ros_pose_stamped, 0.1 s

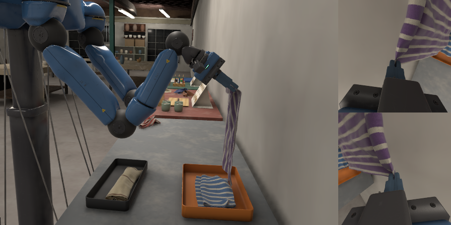R 672 -214 1224, 82 -1 -57, 57 -1 82, 2. L 673 -8 1224, 82 -1 -57, -57 1 -82, 3. Base. Camera 510 -1145 1342, -4 97 -22, 100 5 4
right_pose: {position: {x: 0.6718, y: -0.2140, z: 1.2237}, orientation: {x: 0.630, y: 0.625, z: 0.326, w: 0.327}}
right_gripper: {position: 0.0025}
left_pose: {position: {x: 0.6726, y: -0.0083, z: 1.2238}, orientation: {x: -0.624, y: 0.630, z: -0.329, w: 0.325}}
left_gripper: {position: 0.0029}
base: {forward: 0.0000, left: 0.0000, turn_left: 0.000}

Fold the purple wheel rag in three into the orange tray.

right_pose: {position: {x: 0.6786, y: -0.2138, z: 1.2137}, orientation: {x: 0.631, y: 0.626, z: 0.322, w: 0.324}}
right_gripper: {position: 0.0000}
left_pose: {position: {x: 0.6790, y: -0.0063, z: 1.2138}, orientation: {x: -0.625, y: 0.632, z: -0.325, w: 0.323}}
left_gripper: {position: 0.0058}
base: {forward: 0.0000, left: 0.0001, turn_left: 0.000}
